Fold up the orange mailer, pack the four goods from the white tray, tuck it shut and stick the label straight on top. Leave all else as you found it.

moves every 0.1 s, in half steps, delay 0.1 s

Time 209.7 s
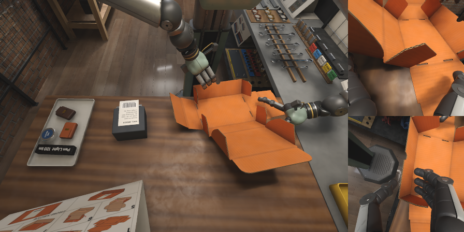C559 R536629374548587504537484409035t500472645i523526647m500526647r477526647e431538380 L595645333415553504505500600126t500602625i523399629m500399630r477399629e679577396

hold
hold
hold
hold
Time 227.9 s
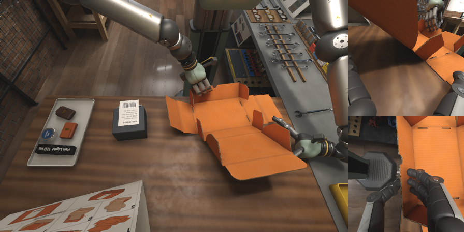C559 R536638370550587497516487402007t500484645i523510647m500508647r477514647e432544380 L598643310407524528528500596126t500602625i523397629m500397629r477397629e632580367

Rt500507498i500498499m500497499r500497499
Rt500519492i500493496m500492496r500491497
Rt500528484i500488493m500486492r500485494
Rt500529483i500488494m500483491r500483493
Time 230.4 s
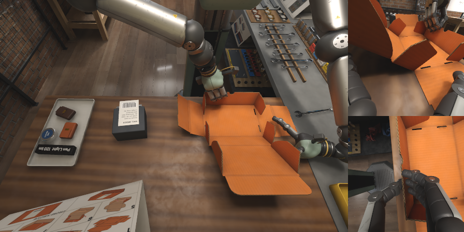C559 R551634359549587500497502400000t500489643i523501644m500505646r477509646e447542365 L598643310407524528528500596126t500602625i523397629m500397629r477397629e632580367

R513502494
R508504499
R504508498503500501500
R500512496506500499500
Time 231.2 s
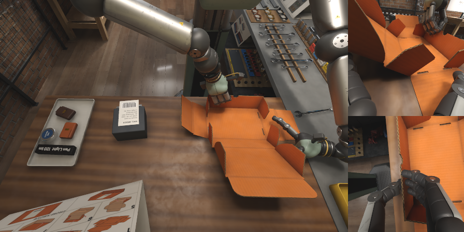C559 R555636356549587504496507400000t500489644i523500642m500504646r477508645e451544362 L598643310407524528528500596126t500602625i523397629m500397629r477397629e632580367

R497512493512500501500
Rt500527484i500493497m500486493r500489495
hold
hold
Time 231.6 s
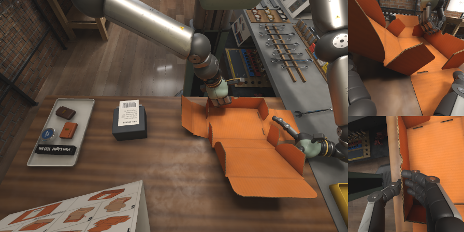C559 R555636354550586513497517401000t500489644i523500642m500504645r477508644e452544362 L598643310407524527528500596126t500602625i523397629m500397629r477397629e632580367

R499512498508500503500 L506496519500498500500e529480496
R498512495516500502500 L514496535e564460495
R499512492518500501500 L513496544
R498512495516502502500e516502491 L507496550
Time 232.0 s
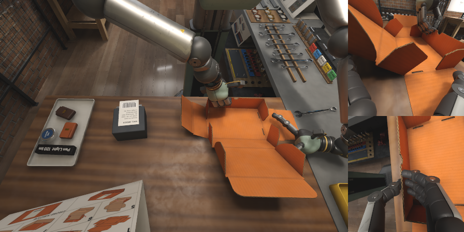C559 R555636353550584519497524403000t500489643i523500642m500504645r477508644e453544361 L599643315406524526527500596126t500602625i523397629m500397629r477397629e639576367

L502496554
R499512503503500503500 L502496554
L500498553
L495498548500498500500i500502501
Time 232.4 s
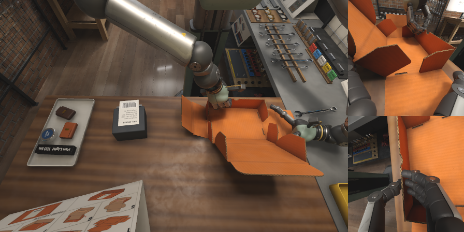C559 R555636353550583523496529404000t500489643i523500642m500504645r477508644e454544360 L600643325406524525526500597126t500602625i523396627m500397629r477397629e654571371

L488500541500488500500
L481500531500480500500i500505504
L479496521500478500500i500503502
L476496511500476500500i500502501
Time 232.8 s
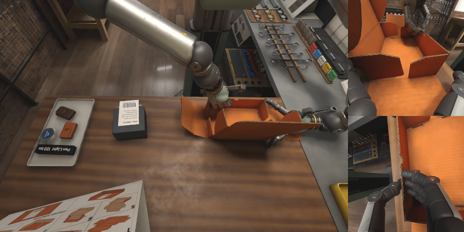C559 R555636353550584523496529404000t500489643i523500642m500504645r477508644e455544360 L598643332404524517517500598126t500602625i523398628m500397629r477397629e668577384

L478498505500478500500
L482498504500486500500
L487498501500492500500
Li500499499
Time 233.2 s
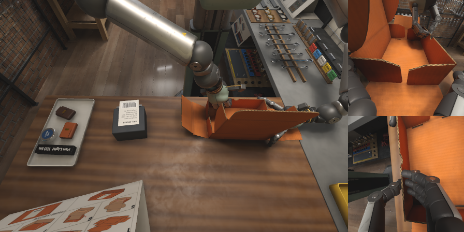C559 R555636353550584523496529404000t500489643i523500642m500504645r477508644e455544360 L594643333403525502502500600126t500602625i523400630m500397629r477397629e675585398

L493500503i500498499
Li500497498
hold
hold
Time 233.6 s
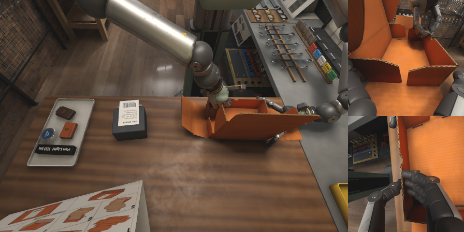C559 R555636353550584523496529404000t500489643i523500642m500504645r477508644e455544360 L594643333403525500500500600126t500602625i523397628m500397629r477397629e676585400

L498498501t500498502m500501501r500502501
L501496502t500495504m500506503r500506503
L503496501500500500500t500492507m500509505r500509505e504492498
L503498503500498500500t500489509m500511506r500510506e504494500
L503498503t500488510m500499499r500511507e503498501
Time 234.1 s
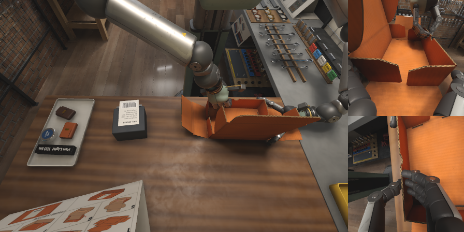C559 R555636353550584523496529404000t500489643i523500642m500504645r477508644e455544360 L594642332403525500500500600126t500599628i523396627m500403632r477403632e676585399

Lt500488509i500501501r500511508
L501498502t500488508r500511507
Lt500496502i500504503m500503502r500503501
Lt500486507i500510507m500509506r500510504
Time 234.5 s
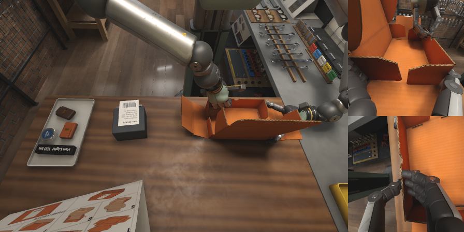C559 R555636353550584523496529404000t500489643i523500642m500504645r477508644e455544360 L595642333403525500500500600126t500589637i523396627m500403632r477411638e677584400

Lt500474510i500514510m500514508r500516507
Lt500470511i500513509m500514508r500518508
Lt500471510m500512506r500520509
L497500497500498500500t500474509i500508505r500523509
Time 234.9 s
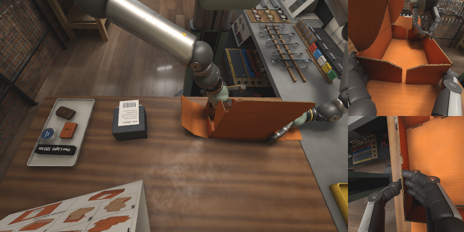C559 R555636352550584523496529404000t500489643i523501642m500504645r477508644e455544360 L595642333403524500500500600126t500581640i523408636m500411637r477413638e677584400

Lr500524510
Li500507504m500508504
Rt500520490i500493498m500489495r500492497 L497500499
R499508507t500507497i500498499m500496498r500497499 L498500501
R499504507t500499500i500501500m500501500r500501500 L497500503
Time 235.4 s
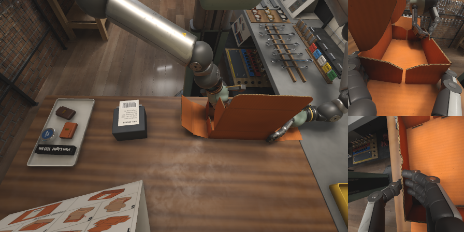C559 R555636352550584523496529404000t500489643i523501643m500504645r477508644e455544360 L596642333403524500500500600126t500581640i523410637m500412637r477413638e677584400

R499502507 L498500505i500507504m500507503r500525509
R499500507i500501500m500501500r500501500
R499498507494498501500t500499500i500501500r500501500 Lt500476508i500508505m500506503r500526510
R498498505485498500500t500497500i500503500m500503500r500503500
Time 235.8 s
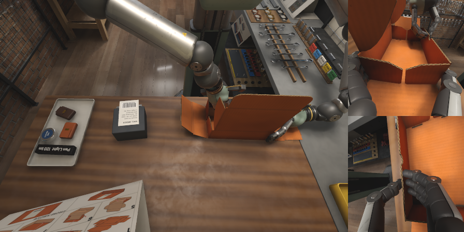C559 R555636352549584523496529404002t500487644i523502643m500506646r477510645e455544360 L596642333403524500500500600126t500581641i523410637m500412637r477413638e678584401

R500496504480500500500t500492500i500511501m500509500r500508500
R501496502478500501500t500488501i500519503m500516500r500512501 L498500501i500510505r500527510
R500496500478500501500t500490501i500518503r500510502
R499496503483500501500t500495501i500511503m500509501
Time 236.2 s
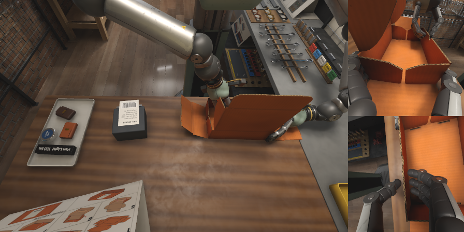C559 R555636353549587511496514401020t500479644i523516645m500517646r477518645e453543361 L595642333403524500500500600126t500581641i523410637m500412637r477413638e678584401

R499498503491500500500i500504501
hold
Rr500501500 Lt500477508m500505503r500528511
hold
hold
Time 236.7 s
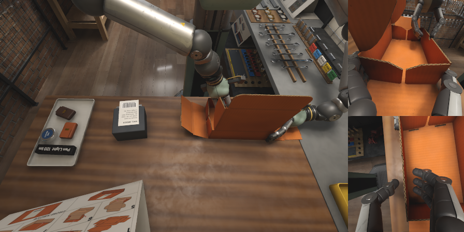C559 R555636353549587506496509400029t500476645i523523646m500523647r477523647e452543362 L595642333403524500500500600126t500581640i523411637m500412637r477413639e678584401

Lt500478508i500510506m500504502r500529510
hold
R496498502
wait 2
Li500511506m500502501r500529510
hold
R499490503
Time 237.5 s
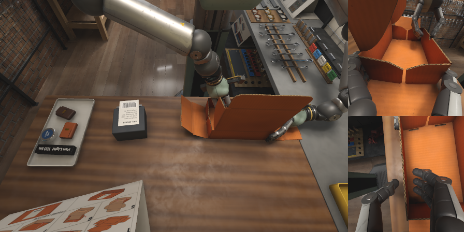C559 R555636353549587506496509400029t500476645i523523646m500523647r477523647e452543362 L595642333403524499499500600126t500582640i523411638m500412637r477414639e678584401

R499476503
R500458500495496502500e503466497
R501444497489488505500 Lt500479508i500512506m500502501r500530511
R503440497481476511500
